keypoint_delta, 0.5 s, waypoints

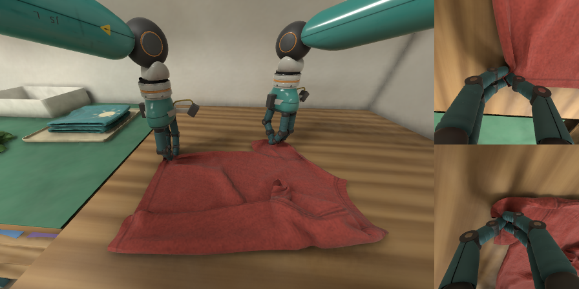R 170 230 367, 3 100 -5, 42 -5 -91, 0, tips 0 -10 145, 12 1 146, -12 2 147. L -122 233 299, 0 100 -3, 0 -3 -100, 0, tips 0 7 145, 12 -5 147, -12 -5 147. Base. Head -6 34. Camera 255, 0 57 82, 100 0 0

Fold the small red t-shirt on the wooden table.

R502468474493500515492502505t500526484i500480489m500478487 L500489490500501505500500505t500472483i500522487m500521488 B500500500
